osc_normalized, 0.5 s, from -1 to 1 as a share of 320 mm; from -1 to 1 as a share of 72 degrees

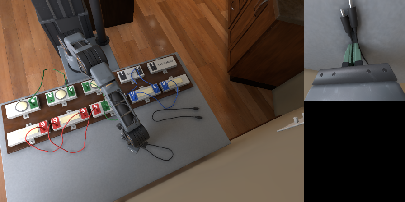R 642 113 4, -1 1 -100, -63 77 1, 3. Base. Camera 774 30 867, -33 26 -91, 41 91 11

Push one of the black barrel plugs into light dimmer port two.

[0.006, -0.005, 0.136, -0.003, -0.037, 0.318, 1.00, 0.000, 0.000, 0.000]
